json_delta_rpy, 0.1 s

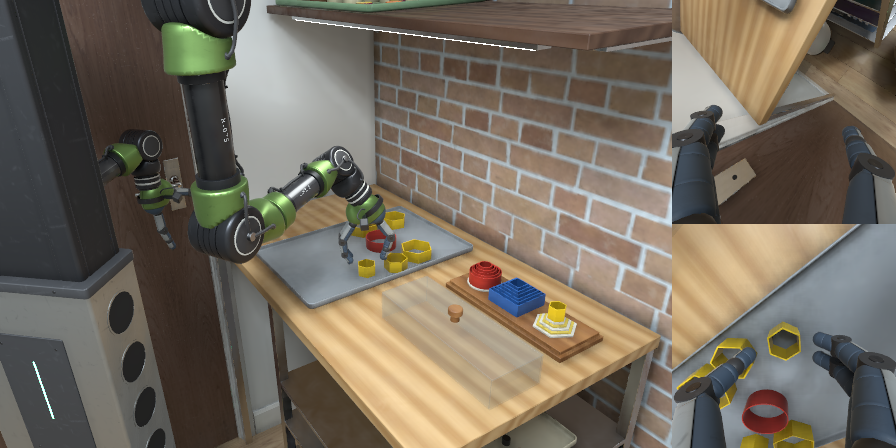R 414 -403 55, 0 0 -100, -22 98 0, 62, tips 0 -40 145, 12 39 146, -12 39 147. L 457 79 100, 53 -27 -80, -76 27 -60, 126, tips 0 75 145, 12 -74 147, -12 -74 147. Base. Camera -713 -603 682, 88 21 -43, 21 -98 -4

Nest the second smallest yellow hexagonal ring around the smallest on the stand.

{"right": {"position": {"x": 0.0, "y": -0.1, "z": -4.0}, "grip": 0.42, "thumb": {"thumb_x": 0.0, "thumb_y": 1.7, "thumb_z": 0.0}, "index": {"index_x": 0.0, "index_y": -1.6, "index_z": 0.0}, "middle": {"middle_x": 0.0, "middle_y": -1.6, "middle_z": 0.0}}}
